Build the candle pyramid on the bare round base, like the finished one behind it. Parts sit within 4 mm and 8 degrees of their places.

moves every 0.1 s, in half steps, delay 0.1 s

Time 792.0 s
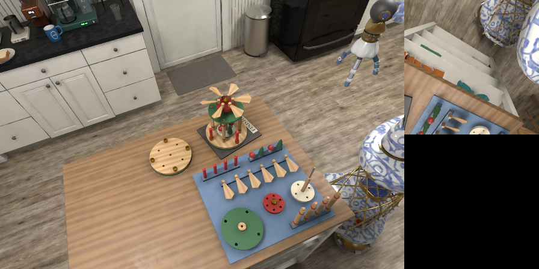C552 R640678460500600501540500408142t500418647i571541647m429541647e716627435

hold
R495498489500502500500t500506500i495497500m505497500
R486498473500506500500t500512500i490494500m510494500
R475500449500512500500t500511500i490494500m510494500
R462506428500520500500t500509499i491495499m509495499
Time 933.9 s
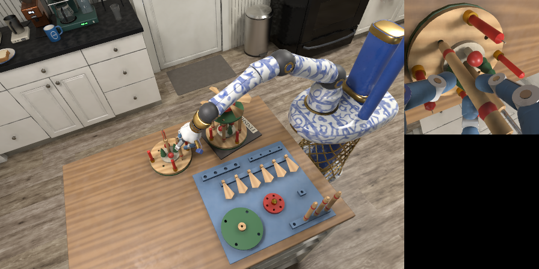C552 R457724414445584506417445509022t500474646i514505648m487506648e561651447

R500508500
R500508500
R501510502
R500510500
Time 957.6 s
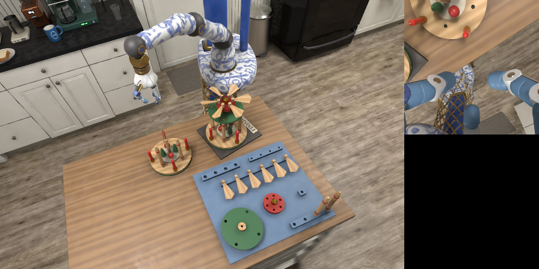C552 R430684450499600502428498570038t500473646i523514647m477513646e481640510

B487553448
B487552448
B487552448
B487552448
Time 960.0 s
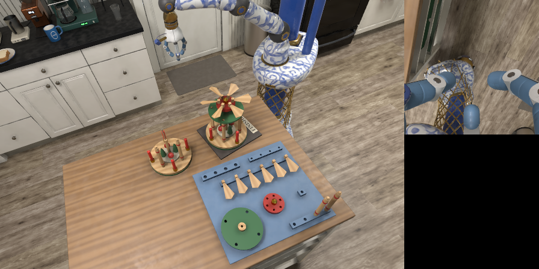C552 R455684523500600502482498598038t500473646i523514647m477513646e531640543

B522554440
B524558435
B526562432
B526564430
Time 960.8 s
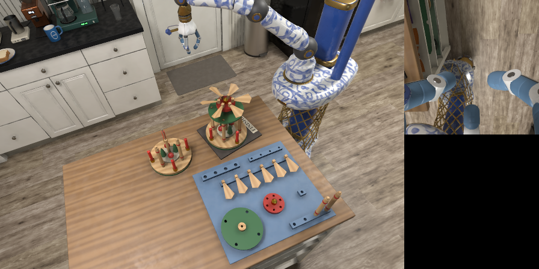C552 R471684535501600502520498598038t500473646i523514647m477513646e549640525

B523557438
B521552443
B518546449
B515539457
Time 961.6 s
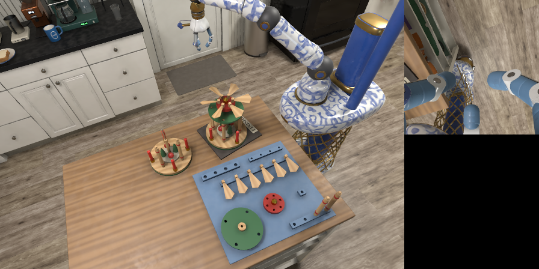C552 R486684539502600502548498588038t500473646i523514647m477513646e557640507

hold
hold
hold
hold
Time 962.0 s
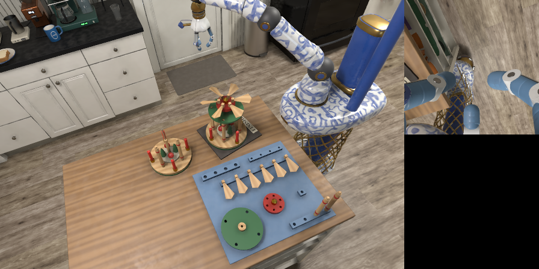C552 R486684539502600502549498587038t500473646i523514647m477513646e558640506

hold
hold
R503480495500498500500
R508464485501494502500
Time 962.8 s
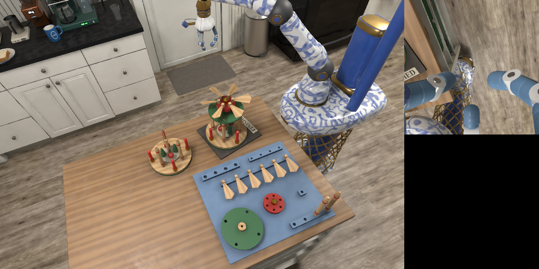C552 R494678524498600502538499592038t500473646i523514647m477513646e572625496

R563508394502478506500
R564508396502476506500
R564508396502474506500
R564510396502474506500
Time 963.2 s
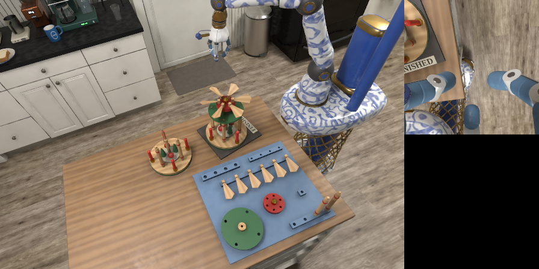C552 R506679505493600503524499597038t500473646i523514647m477513646e588616489

R563510394502474506500
R564508396502472506500
R564508396502470508500
R564508396504470507500
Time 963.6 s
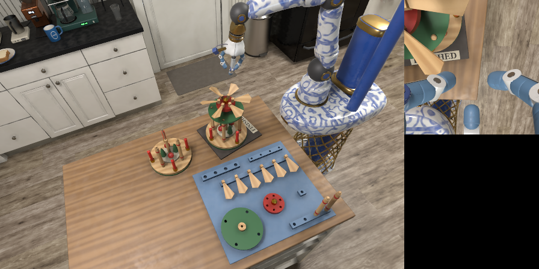C552 R520681479485599503501497600038t500473646i523514647m477513646e610610486

R564508396504470507500
R564508396504470507500
R564508396506470507500
R561508395506468507500
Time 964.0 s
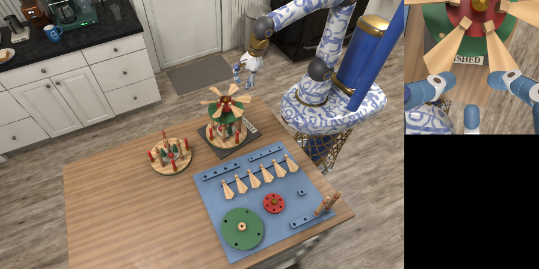C552 R532683459479598504481492598038t500473646i523514647m477513646e619610487

R561510395507468508500
R564510396509468508500
R564508396509470508500
R562510397509470508500
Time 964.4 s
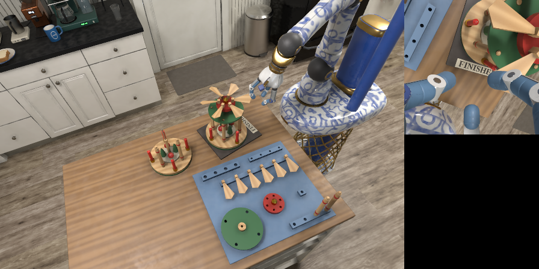C552 R545685436472596505460484590038t500473646i523514647m477513646e623610487

R562510397509468508500
R562508397510468507500
R562508397510470507500
R564510396510470507500
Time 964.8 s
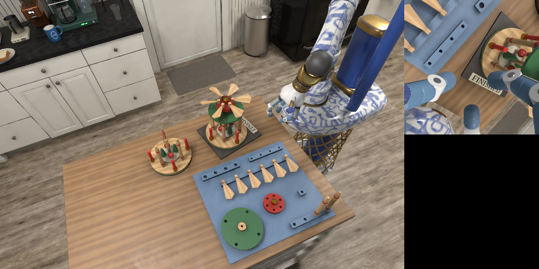C552 R558687414465593506442473577038t500473646i523514647m477513646e618610482

R564510396510470507500
R561508395510472507500
R561510395512472507500
R562510397512472507500
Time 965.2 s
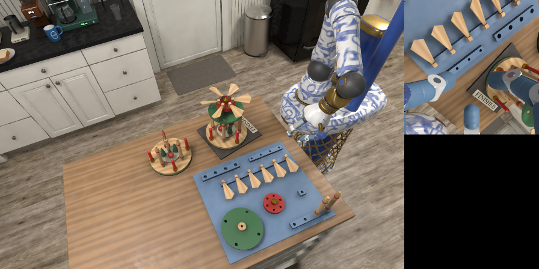C552 R571689391458591506429464560038t500473646i523514647m477513646e609613469

R562510397512472507500
R562508397512474507500
R561510395510476507500
R562510397510476507500
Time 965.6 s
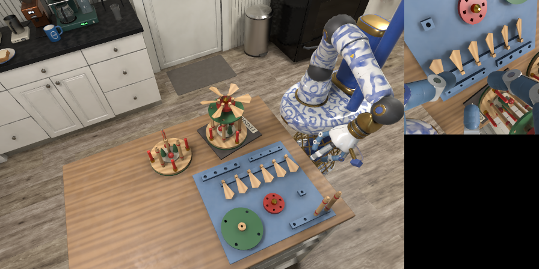C552 R584690368453588506421455541038t500473646i523514647m477513646e604622447

R562510397512478507500
R559518400512478507500
R539552420510478507500
R516588447510480507500e516568447
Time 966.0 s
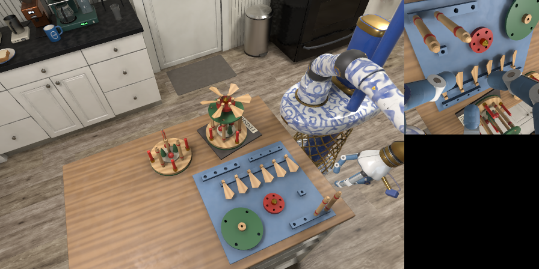C552 R596694346448585507418448523038t500473646i524514647m477513646e611639424

R499604473508484506500e496548466
R490602486507486504500
R489578497505490503500
R492554500
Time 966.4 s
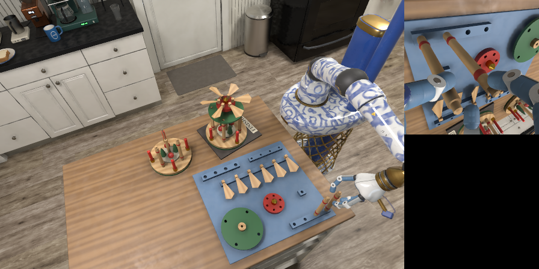C552 R596715341444582507418443510038t500473646i524514647m477513646e613651415

R496526501500498500500
R498508501
hold
hold
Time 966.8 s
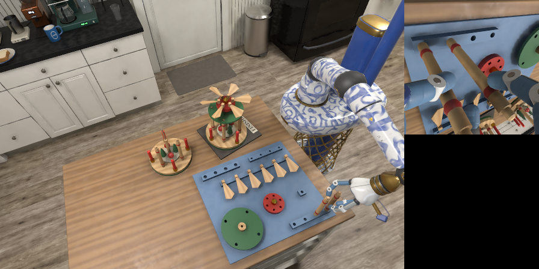C552 R596721341443582506418443509038t500473646i524514647m477513646e612653414

hold
hold
R489508499
R479520500
R475526501
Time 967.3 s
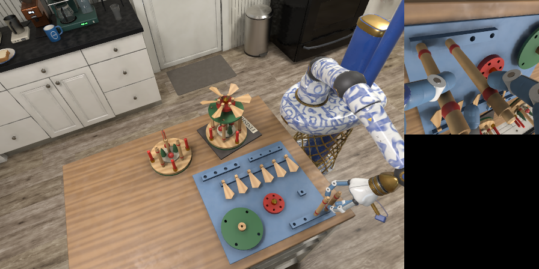C552 R594722341443582506418443509038t500473646i524514647m477513646e611653414

R480524502
R490514501
hold
R500500500
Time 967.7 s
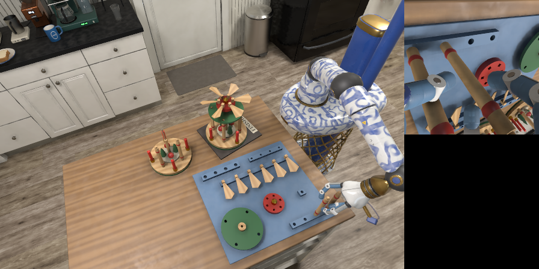C552 R591726341443582506418443509038t500473646i524514647m477513646e609654414

hold
Ri494496500m505497501
Ri495497501
Ri495497501m505497501
Ri495497500m506497500
Ri494496500m506496500
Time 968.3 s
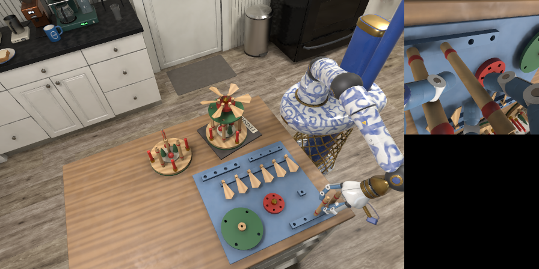C552 R591726341444582506418443509031t500473646i519511648m482511648e609654414

Ri493496499m507496499
Ri493496498m508495498
Ri492496497m509495497
Ri491497497
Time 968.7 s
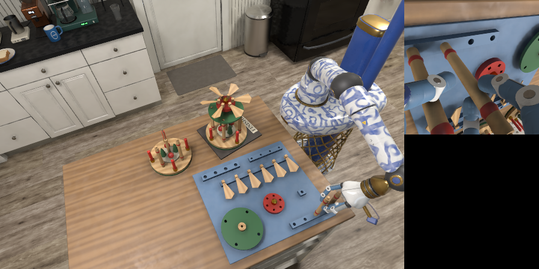C552 R591726341443582506418443509024t500473646i515507648m486507648e609654414

Rm508498497
hold
hold
R500494500
R500488500
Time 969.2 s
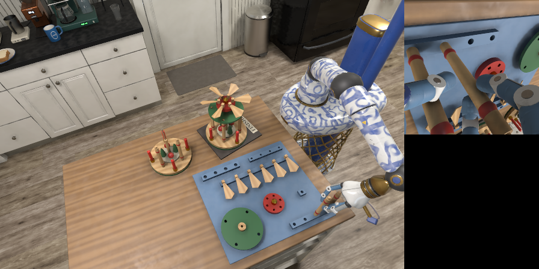C552 R591726341443582506418443509022t500473646i514506648m487506648e609654414

R500480500
R499470502
R499450502
R496430501
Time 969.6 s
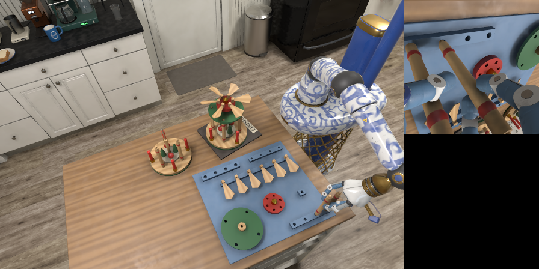C552 R591721341443582506418443509022t500473646i514506648m487505648e610652415

R490408503499500498500
R479396508e493474519
R449414519500502500500
R417446530
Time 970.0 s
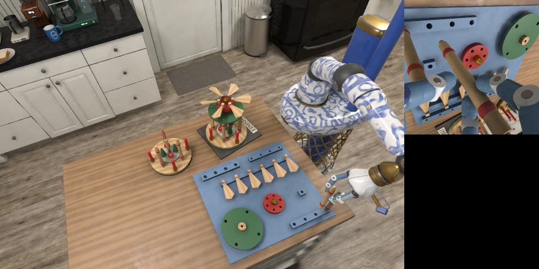C552 R589704342444583506418444509022t500473646i514506648m487505648e609647418

R398474536500502500500
R391490542500504500500
R390496544
R391498546500502500500
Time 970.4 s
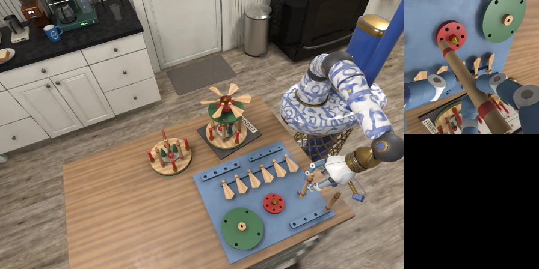C552 R569696350445583507418444511022t500473646i514506648m487505648e600640426

R392498550500502500500
R394498551e452482543
R395496553500502500500
R395496555499504498500
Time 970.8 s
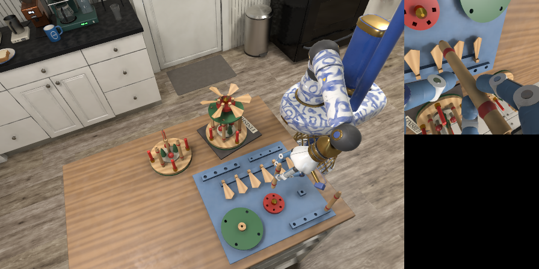C552 R545696360445583508418444512022t500473646i514506648m487505648e590635436

R396496557
R396498559500502500500
R399498560500502500500
R401496562500504500500
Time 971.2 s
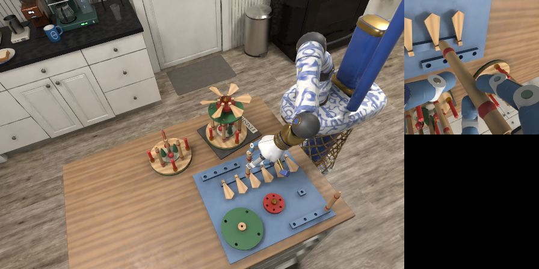C552 R523696373446584509417445513022t500473646i514506648m487505648e582633444

R400496564
R402498566500502500500e462504536
R403498568498502501500
R403498569498502501500
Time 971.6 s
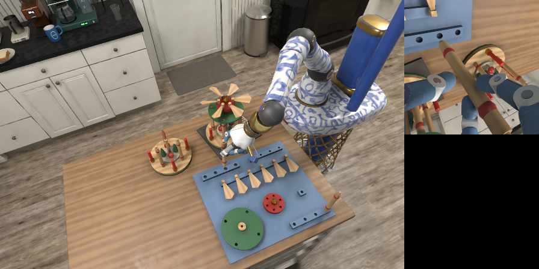C552 R502695387447584510417446515022t500473646i514506648m487505648e574633451

R407498573500504500500
R408498572
R409496574500502500500
R410496578500502500500
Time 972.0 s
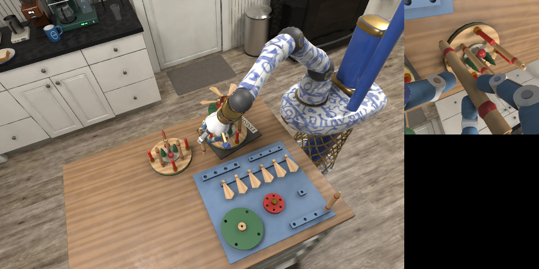C552 R482695402447584511418446517022t500473646i514506648m487505648e567635458

R411498580
R413498579501502502500e459532531
R413498581
R419508580500502500500
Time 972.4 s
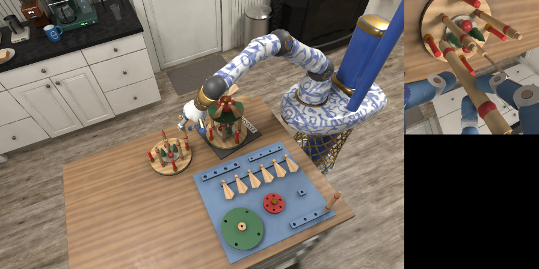C552 R463694420448585511417447518022t500473646i514506648m487505648e559641464

R439544561500502500500
R458582541
R477600521501502502500
R491598511
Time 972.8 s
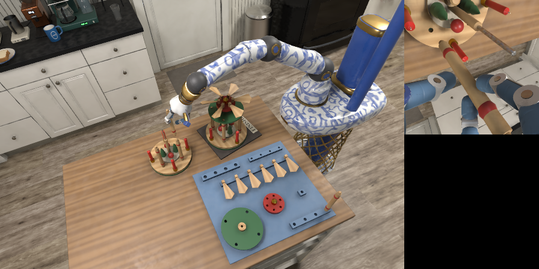C552 R449704433448585512417447519022t500473646i514506648m486505648e551649468

R499578502
R500552500
R502526499
hold
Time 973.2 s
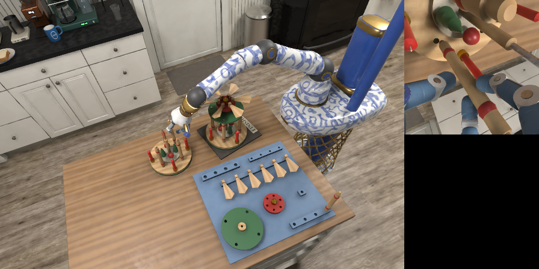C552 R448721435448584513418446520022t500473646i514506648m486505648e549653468

hold
hold
hold
R501502504
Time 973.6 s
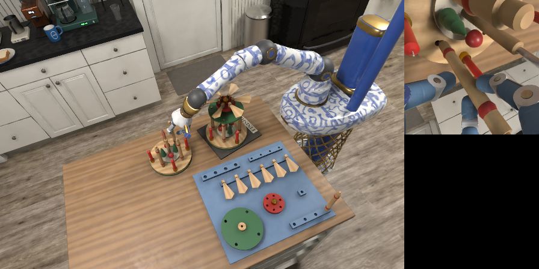C552 R448722435448584513418446520022t500473646i514506648m486505648e549653468

R502504508
R503504510498500499500
R502506508
R501508504500500500500
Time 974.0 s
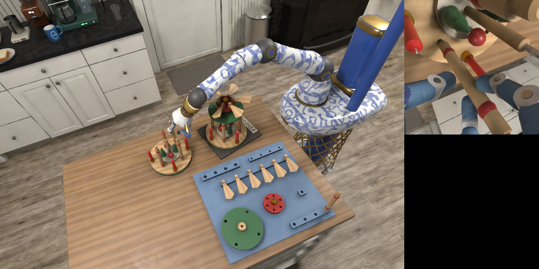C552 R448723436448585512418447520022t500473646i514506648m486505648e549652470

R500508500
R500508500
R501510502
R500510500
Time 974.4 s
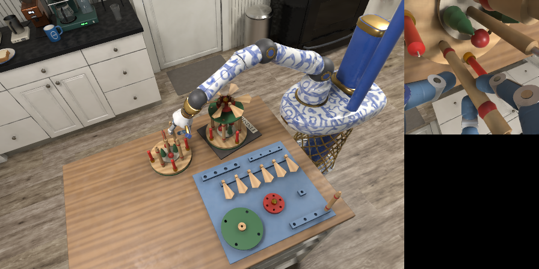C552 R448725436448585512418447520022t500473646i514506648m486505648e549652470

R500508500
R500508500e495506506
R500506500
hold
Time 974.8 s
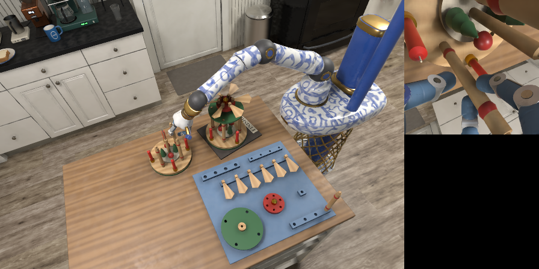C552 R448727436448585512418447520022t500473646i514506648m487505648e548653470

R500500500
hold
R500500500
hold
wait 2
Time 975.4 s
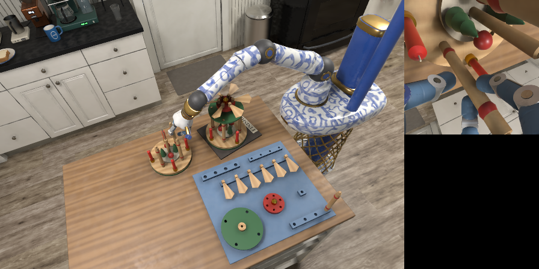C552 R448726436448585512418447520022t500473646i514506648m487505648e548653470

R502500499i495499498m505499498
R502498499i499500500m501500500
Rt500499500i501500500m499500500
R500498500t500498500i501501500m499501500
R502496499t500497500i502501500m498502500
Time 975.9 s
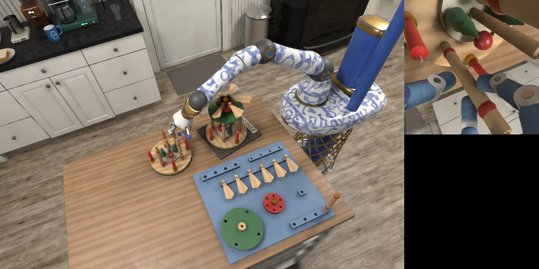C552 R449726436448585512418447520024t500473646i515506648m486505648e548653470

R504494499t500497500i502502500
R508488500t500494500i507505499m493505499
R512478499t500496500i509507499m490507499
R513452496499502498500t500499500i507506499m492506499
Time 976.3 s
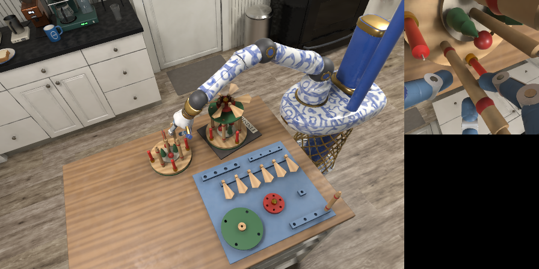C552 R449725436448585512418447520031t500469646i518508648m483507648e549652470

R517430493497502497500t500502500
R527410486496504495500t500503500
R540400480496504493500t500504501m500501500
R559404466496504493500
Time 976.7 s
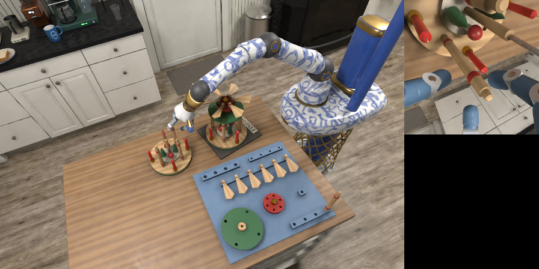C552 R455709434451586511417449523043t500469646i525514647m475513647e554644470

R574416460495506491500t500503500
R586432452495506491500
R593446446495506491500
R600462442497508488500e537470489
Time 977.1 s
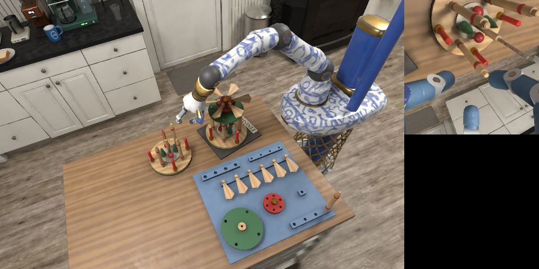C552 R468693426455589510415454527041t500472647i525514647m476514647e561636469

R603474439496508487500
R603486439494508487500
R605492438495508489500
R605498438495508489500
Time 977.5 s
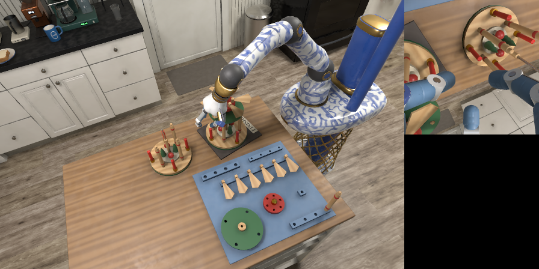C552 R490687413462592509414462534040t500472647i525514647m476514647e570630466

R603504439494508487500
R603510439494508487500
R603512439496508487500
R603514437496508487500
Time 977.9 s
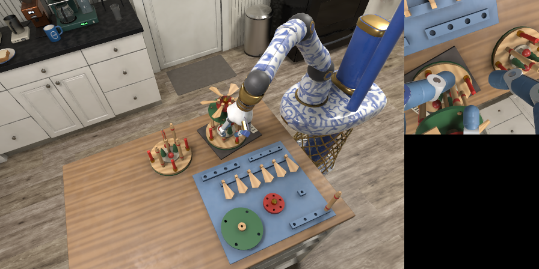C552 R515688398471595507414471541040t500472647i525514647m476514647e578626461

R603518437494508487500e512502478
R601518440494508487500
R601518440497508488500
R601520440497506488500
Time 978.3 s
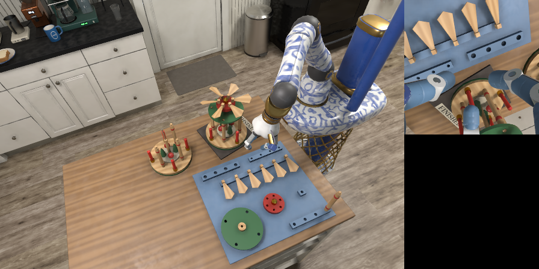C552 R534691386479598505414479546040t500472647i525514647m476514647e580626457

R601522440497506488500
R601520440495508489500
R601520440495508489500
R601522440497506488500
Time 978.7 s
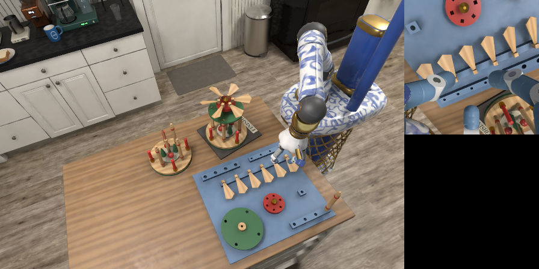C552 R556696372486599503415486551040t500472647i525514647m476514647e584628449

R601522440497506488500e513526452
R601524440497506490500e515530452
R599524440497506490500
R596526443498506492500
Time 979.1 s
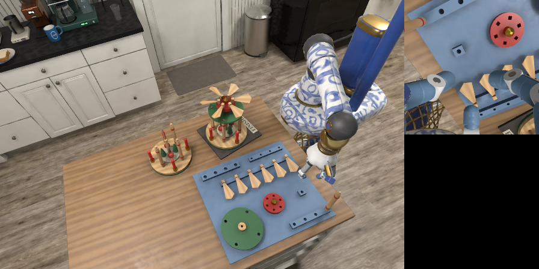C552 R578701359494600502417494556040t500472647i525514647m476514647e588634438

R587526448496504493500
R564524461496504495500
R541518476
R520510490499500498500
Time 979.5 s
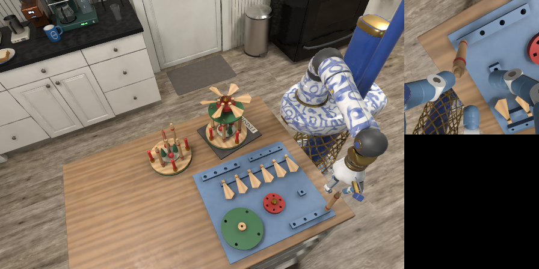C552 R596706347498600501419498559040t500472647i525514647m476514647e594640428

hold
R498500501
hold
hold
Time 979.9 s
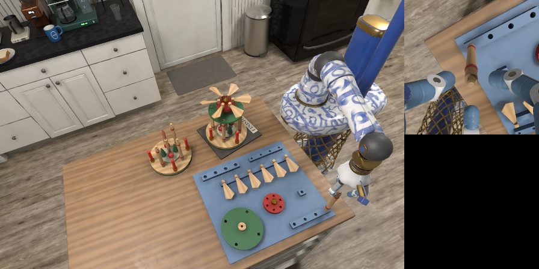C552 R599708346499600500419499559040t500472647i525514647m476514647e595641427

hold
R500516500t500505500i495497500m505497500
R500534500
R500540500t500505500i495497500m505497500
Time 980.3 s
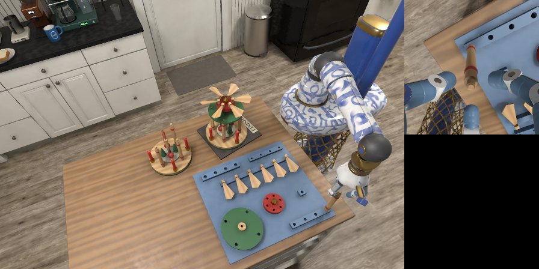C552 R599712346499600500419499559034t500476647i522513647m479512647e595642426

R501534502498500501500t500505500i495497500m505497500
R501520502t500505500i495497500m505497500
R500506500t500505500i495497500m505497500
Rt500505500i494497499m505497499
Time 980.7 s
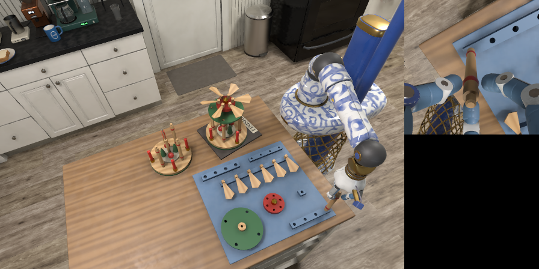C552 R599716346499600500419499559023t500481647i517510647m483509647e594642426

Rt500505500i494497499m505497499
Rt500505500i495497500m505497500
Rt500503500i500499500m502499500
Rt500503498i496497497m504498497
